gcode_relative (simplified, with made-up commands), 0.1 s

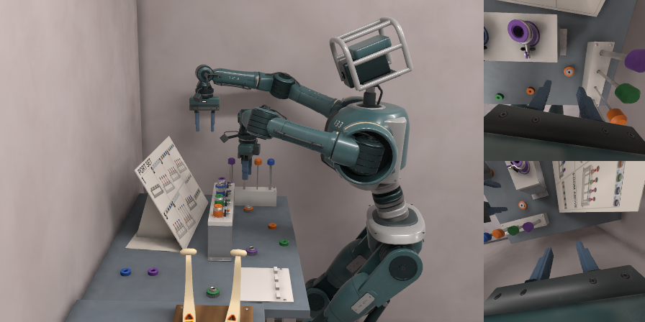R 607 -243 1048, -2 0 -100, 99 14 -1, 45. L 428 -130 914, 0 -1 -100, -6 -100 1, 50. Base. Camera 189 1678 1525, 14 -95 -29, -99 -15 2

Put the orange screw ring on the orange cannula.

T2 G91 G1 X-1.1 Y-4.2 Z-9.6 A-0.1 B0.2 C11.9 S49.6
